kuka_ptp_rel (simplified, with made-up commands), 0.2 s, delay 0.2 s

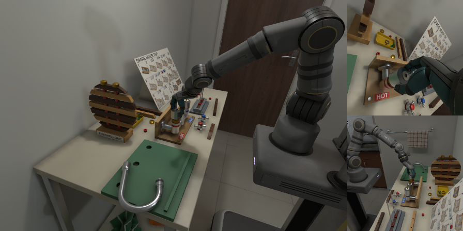R joints -61 25 -53 115 -21 29 73, 500 30 122, 0 0 -100, 75 -66 0, 34, tips 13 16 104, 20 65 106, 5 61 105. Torso joints 573. Base. Camera 303 693 493, 27 -83 -49, -94 -34 6

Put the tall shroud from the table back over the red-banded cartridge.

PTP_REL {A1 -0.34, A2 -0.26, A3 -0.34, A4 0.46, A5 -0.29, A6 -0.17, A7 0.18}
GRIP(19.3)
